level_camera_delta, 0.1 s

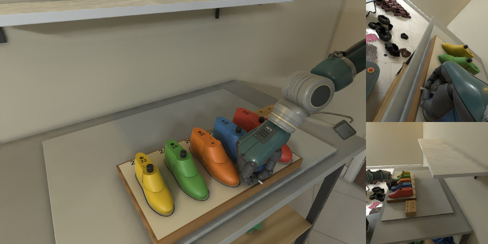R 158 387 353, 0 100 0, -91 0 -42, 0, tips 18 35 106, 19 52 108, 6 44 67, -10 41 60, -21 41 54. Base. Camera 1226, -1 54 84, 100 1 0

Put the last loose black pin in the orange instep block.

R499497501500500500500t500505498i501496497m500501499r500501498l500500498 B500500500
